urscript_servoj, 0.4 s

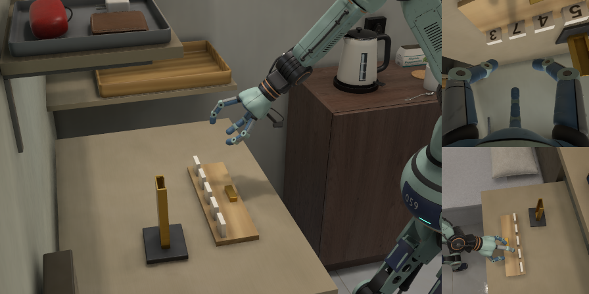R joints 34 19 117 -57 -16 -2, 506 -301 1000, 68 -25 -69, 67 59 45, 67, tips 0 -42 146, 36 20 146, -36 20 146. Torso joints 262. Camera 1110 960 1729, -37 -79 -49, -90 43 -1
servoj([0.6008, 0.3270, 2.0446, -0.9883, -0.2856, -0.0430])
rq_move(135)
set_thumb([0.000, -0.042, 0.146])
set_index([0.036, 0.020, 0.146])
set_middle([-0.036, 0.020, 0.146])
set_torso([0.262])

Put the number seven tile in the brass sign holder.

servoj([0.6133, 0.4994, 1.8895, -1.3229, -0.3445, 0.0302])
rq_move(134)
set_index([0.036, 0.021, 0.146])
set_middle([-0.036, 0.021, 0.146])
